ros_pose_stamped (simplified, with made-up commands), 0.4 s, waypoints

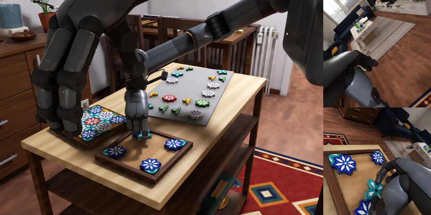R 508 -33 820, 0 0 -100, -17 99 0, 15, tips 17 24 108, 26 66 109, 6 45 64, -14 43 56. L 429 443 1162, 0 1 -100, -49 -87 0, 96, tips 17 13 122, 29 -106 123, 6 -107 125, -18 -107 121. Base. Camera 315 716 1285, 16 -89 -44, -99 -17 -1
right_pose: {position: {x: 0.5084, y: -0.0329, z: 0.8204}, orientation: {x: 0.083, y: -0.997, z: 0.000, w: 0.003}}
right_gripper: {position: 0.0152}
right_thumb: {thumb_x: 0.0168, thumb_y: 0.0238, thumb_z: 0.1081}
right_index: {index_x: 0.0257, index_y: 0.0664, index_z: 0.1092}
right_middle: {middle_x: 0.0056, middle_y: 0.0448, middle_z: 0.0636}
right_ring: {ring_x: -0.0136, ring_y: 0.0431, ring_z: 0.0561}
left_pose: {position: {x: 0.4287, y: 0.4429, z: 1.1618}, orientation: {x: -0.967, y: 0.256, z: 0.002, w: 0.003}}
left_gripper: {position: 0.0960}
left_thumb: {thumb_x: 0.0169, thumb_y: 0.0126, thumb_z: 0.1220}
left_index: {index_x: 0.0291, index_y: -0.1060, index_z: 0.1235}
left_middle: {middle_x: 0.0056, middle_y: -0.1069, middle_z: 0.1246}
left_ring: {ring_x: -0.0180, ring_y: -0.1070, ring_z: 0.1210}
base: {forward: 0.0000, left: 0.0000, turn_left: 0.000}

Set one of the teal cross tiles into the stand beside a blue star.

right_pose: {position: {x: 0.5089, y: -0.0287, z: 0.8168}, orientation: {x: 0.079, y: -0.997, z: -0.004, w: 0.002}}
right_gripper: {position: 0.0005}
right_thumb: {thumb_x: 0.0174, thumb_y: 0.0279, thumb_z: 0.1062}
right_index: {index_x: 0.0246, index_y: 0.0600, index_z: 0.1064}
right_middle: {middle_x: 0.0056, middle_y: 0.0449, middle_z: 0.0636}
right_ring: {ring_x: -0.0134, ring_y: 0.0432, ring_z: 0.0561}
left_pose: {position: {x: 0.4286, y: 0.4426, z: 1.1620}, orientation: {x: -0.967, y: 0.256, z: 0.002, w: 0.003}}
